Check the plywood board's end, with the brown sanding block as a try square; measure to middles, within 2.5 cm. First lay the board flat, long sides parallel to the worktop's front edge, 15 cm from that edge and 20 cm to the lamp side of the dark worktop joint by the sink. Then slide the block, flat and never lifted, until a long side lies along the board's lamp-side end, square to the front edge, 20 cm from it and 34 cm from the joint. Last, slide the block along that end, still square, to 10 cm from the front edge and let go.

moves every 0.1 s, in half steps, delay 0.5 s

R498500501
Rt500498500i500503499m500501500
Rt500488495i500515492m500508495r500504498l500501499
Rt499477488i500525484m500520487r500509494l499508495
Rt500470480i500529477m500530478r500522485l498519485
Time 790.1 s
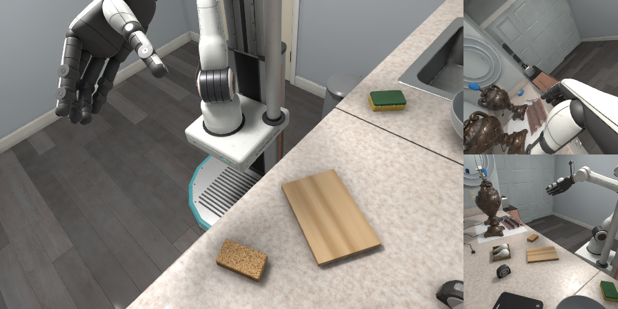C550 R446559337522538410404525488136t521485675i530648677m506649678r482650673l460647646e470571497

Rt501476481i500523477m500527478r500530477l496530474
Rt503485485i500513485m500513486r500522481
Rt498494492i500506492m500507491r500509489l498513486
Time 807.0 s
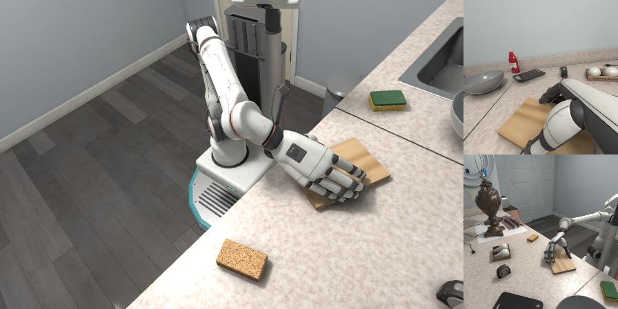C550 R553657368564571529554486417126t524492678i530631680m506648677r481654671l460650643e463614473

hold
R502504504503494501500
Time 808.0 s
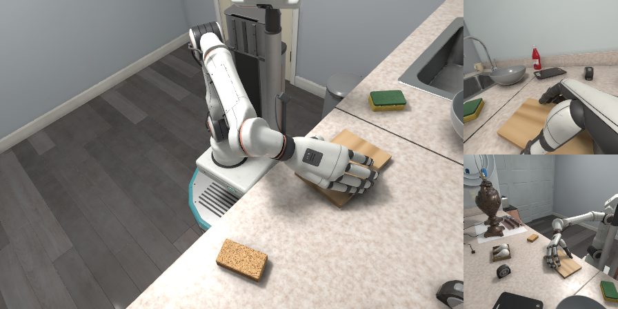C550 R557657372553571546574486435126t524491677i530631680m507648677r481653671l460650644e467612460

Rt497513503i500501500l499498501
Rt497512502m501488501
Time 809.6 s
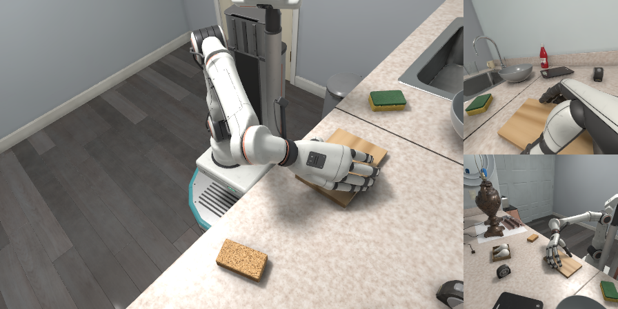C550 R556657373547571552582487444132t524488676i530634680m507649677r480655669l461650643e468612454

R435466446472498524500t501495497i500494503m500497502l499495504
R438474447469498523500t500499499i500487507m500491506r500492506l500488509
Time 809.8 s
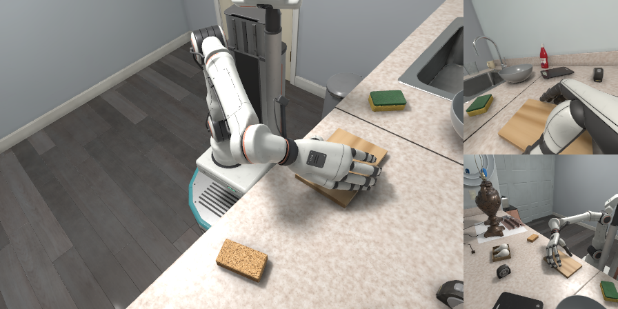C550 R556655373547571553582488444136t524483675i530643679m507655675r481660666l461654641e468612454

R437480445469498523500t499507503i500487507m500487507r500489508
R436482448469498523500t499512507i500487504m500487505r500489508l500490507
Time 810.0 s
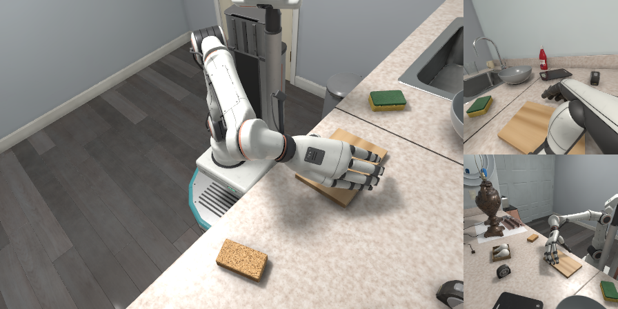C550 R553650370545574550582488444136t522473669i530655673m506662670r482668660l461661636e468612453

R436486448467500524500t500511507i500489502m500487503r500488507l500490506
R438490447467500524500m500490501r500488505l500490506
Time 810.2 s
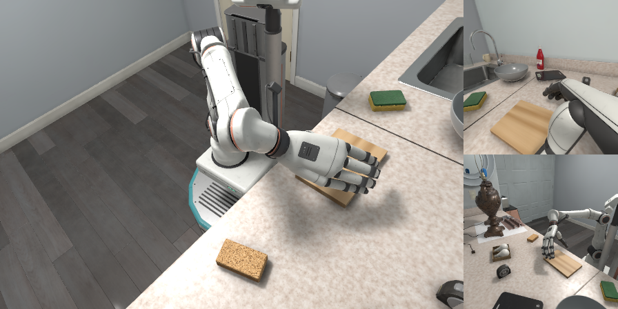C550 R546646364540581542583488445136t522472668i530661670m506663670r482669660l460663634e469612452

R439494448466498522500t500508503r500488503
R438496447466498522500t500511503m500497500r500490501
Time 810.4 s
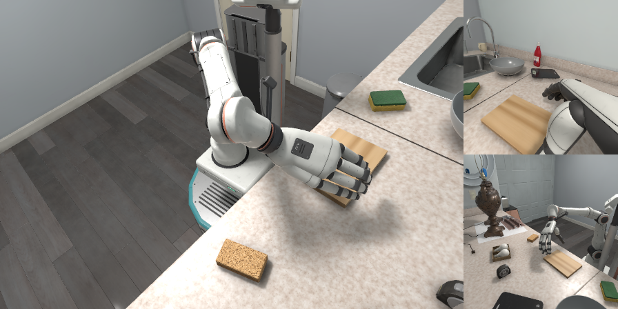C550 R539643357532589533584489446136t522469666i530655674m506659672r483666662l460657639e469612450

R440496450466498522500t500503501i500499500m499500500
R440500450466498522500t500509503i500495501m500497500
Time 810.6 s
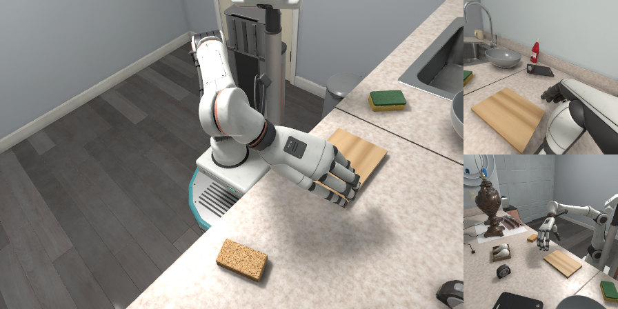C550 R532642351525594523585491448136t521476670i530646677m506650677r482658668l460651644e469612448

R441502452466498522500t500503501i500499500m500499500
R442504454468498521500t500510502i500498500m500498500
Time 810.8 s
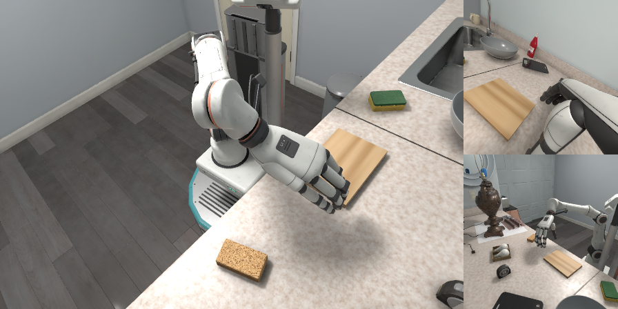C550 R525641344517598511586492449136t521481674i530640678m506643678r483650672l460643648e469612447

R445506455468498521500t500512502i500496501m500498500
R446508458465498520500t500514502i500494501m500496500
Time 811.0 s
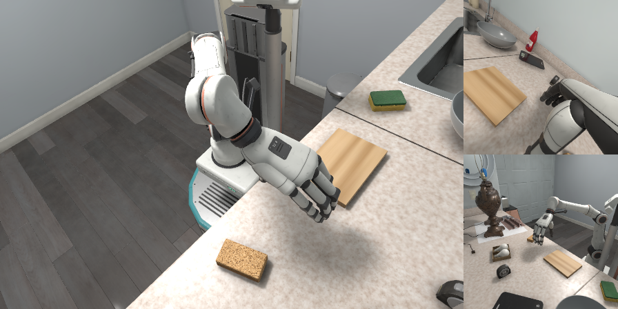C550 R518641338509600499586492450132t522487676i530639678m506640678r483643673l460641649e469612447

R449512459465498520500t500494498i500504499m500502500
R450514461465498520500t500490497
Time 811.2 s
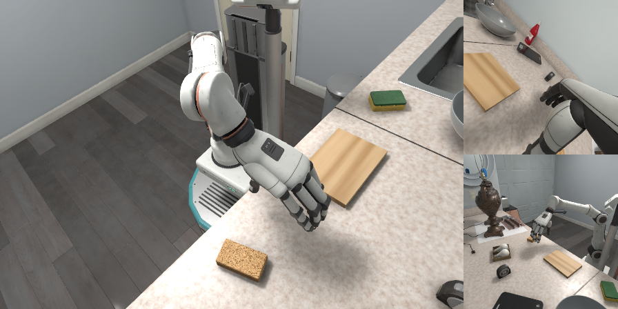C550 R511640331501599487587493452129t522489676i530638678m505640678r483641673l460641649e468612448

R455516465467496519500
R460520471467496519500t500497499i500502500
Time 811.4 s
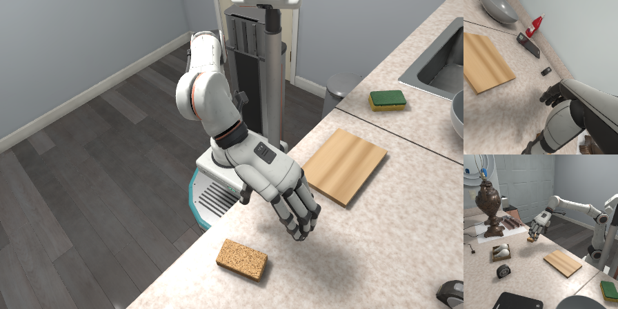C550 R504641325493597476588494453122t522494678i530637678m506639678r483641673l460641649e468612450

R470522477469496518500
R483518489475498513500
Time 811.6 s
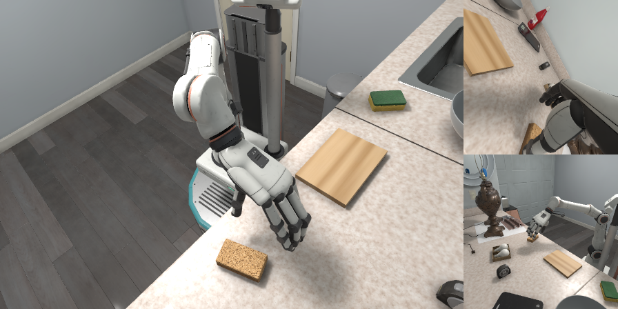C550 R498642319487592464589495455110t522503679i530633679m506637678r483641673l460641649e468612452

R490514498484498508500
R496506502491500505500
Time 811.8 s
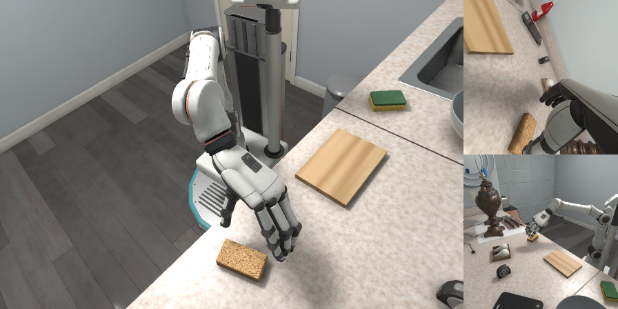C550 R493643314480586453590496456120t521497677i530638678m506639678r483641673l460641649e468612455

hold
R499500503500500500500
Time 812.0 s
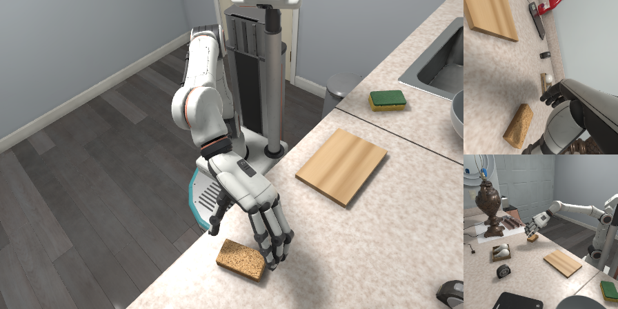C550 R488644310475578443590497457125t521493676i530640678m505640678r483641673l460641649e468612458

hold
R499500503
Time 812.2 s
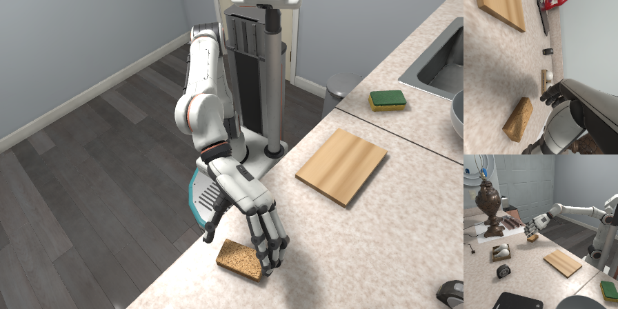C550 R486646307472571436591498458125t521493676i530640678m505640678r483641673l460641649e468612462

R501508502
R502520504
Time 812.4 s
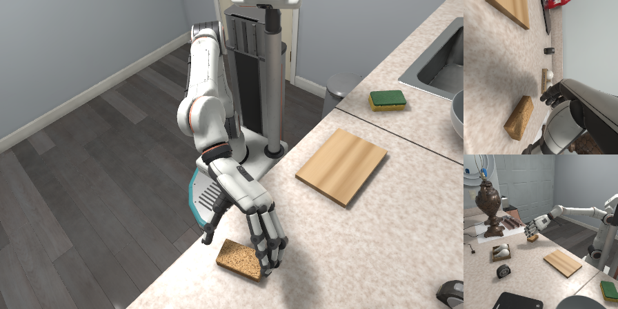C550 R485647307471569433591498459125t521493676i530640678m505640678r483641673l460641649e467612463

R499530503
R499532503
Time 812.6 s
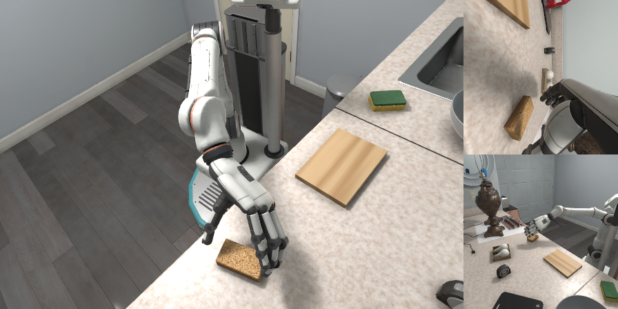C550 R485647307471568433591498458125t521493676i530640678m505640678r483641673l460641649e467612464

R499530503
R499524503t500504500i500497500m500497500r500498500l500498501
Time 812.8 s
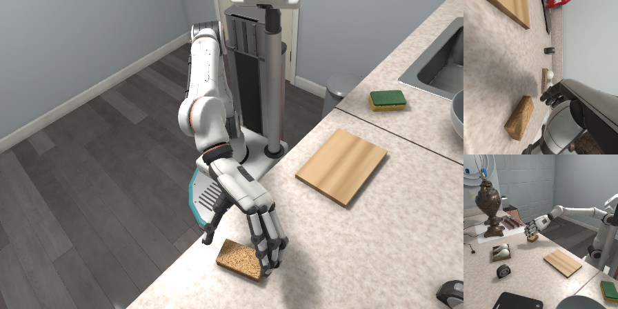C550 R485647307471569433591498459125t521493676i530640678m505640678r483641673l460641649e467612464

R498516501t500503501i500499500m500499500r500496500l500497502
R498510501t500507501i500497500m500498500
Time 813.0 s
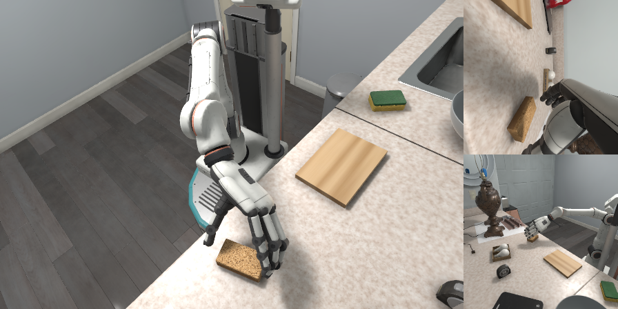C550 R485650308471569433591498458125t521494676i530640678m505640678r483641673l460641649e467612464

Rt500501500i501500500
Rt500505500i500497500m500498500
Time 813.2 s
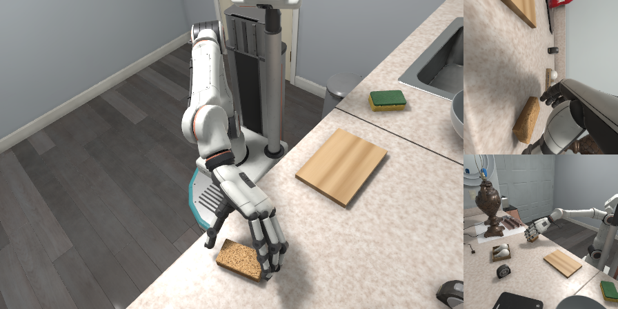C550 R485654308471569433591498458125t521494676i530640678m505640678r483641673l460641649e467612464

Rt500499499m500498500r500498500l500489504
Rt500504500i500493500m500493500r500493500
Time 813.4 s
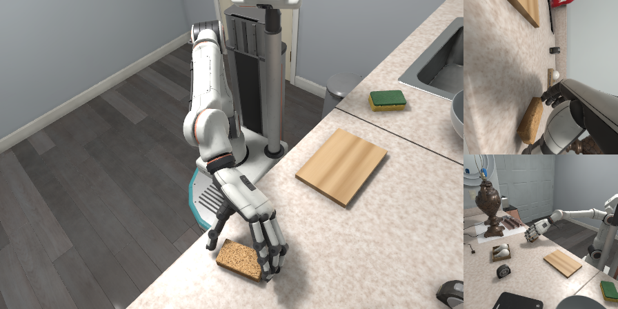C550 R485656308471569433591498458121t522496677i530638678m506638678r483640673l460639650e467612464

Rt500508500i500489500m500488500r500489500
Rt500510500i500489500m500488500r500489500
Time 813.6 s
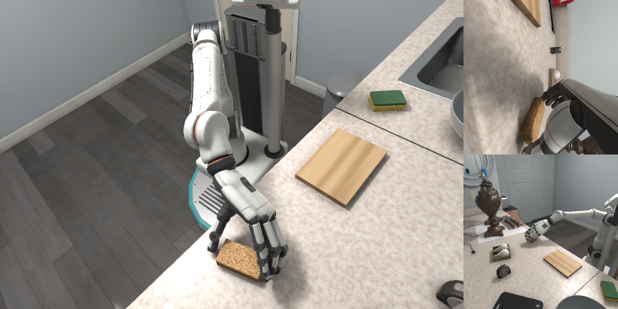C550 R486657307471569433591498459117t522499677i530637678m506638678r483637673l461637651e467612464

Rt500503500i499500500m500501500r500496500l500502500
Rt500506500i500499500m500503500
R499498503t500511501i500497501m500502500
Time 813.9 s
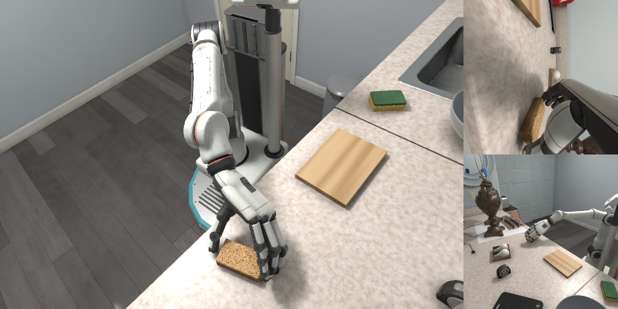C550 R485657307471569433591498459114t522501677i530635678m506636678r483636673l460635652e467612464

Ri500494501
Rt500511500i500491500m500496500r500498500l500498501
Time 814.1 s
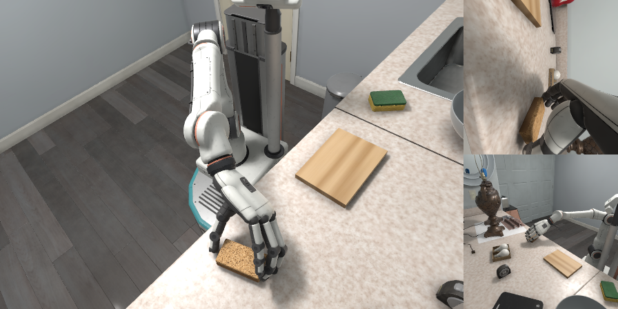C550 R485657307471569433591498459106t522503677i530629678m506630678r483630673l461627655e467612464

R498502501i500489500l500497501
R498504501m500496500
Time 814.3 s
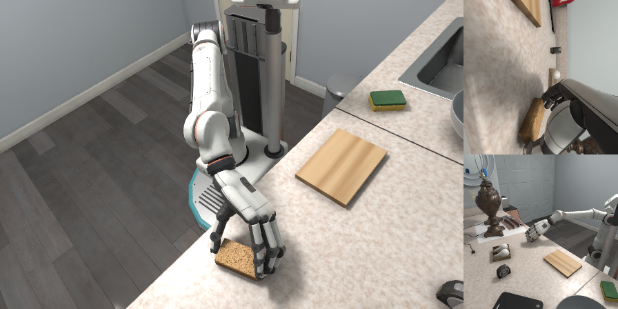C550 R485657307471569433591498459101t522504677i530628678m506626678r483625673l461627655e467612464

Rt501511500
Rm500498500
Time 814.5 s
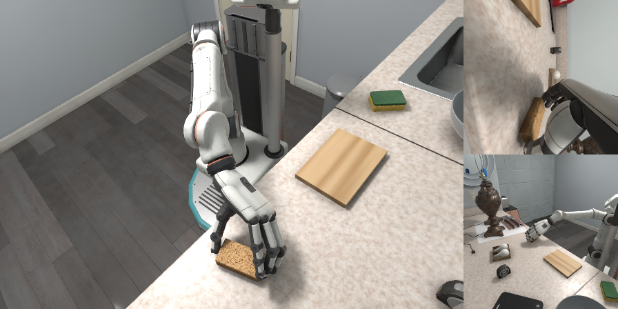C550 R485657308471569433591498459101t522507677i530629678m506629678r483626673l461629654e467612464

hold
hold
